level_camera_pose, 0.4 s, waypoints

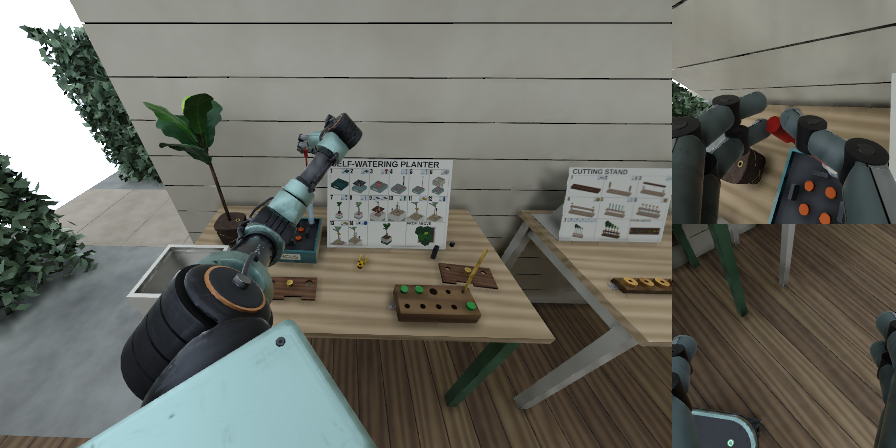R 351 653 -132, 58 63 52, 72 -10 -69, 126, tips 0 -75 146, 12 74 147, -12 74 147. L -94 319 796, -49 48 72, 83 52 22, 7, tips 0 6 144, 12 -20 147, -12 -16 148. Base. Head 53 39. Camera 1498, 0 63 78, 100 0 0
R588663217558563552572490431126t500500500i500500500m500500500 L477580449451548572583552522007t500500500i500500500m500500500 B500500500 E500500

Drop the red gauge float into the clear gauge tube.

L476604449451548572583552522000t500495497m500509498
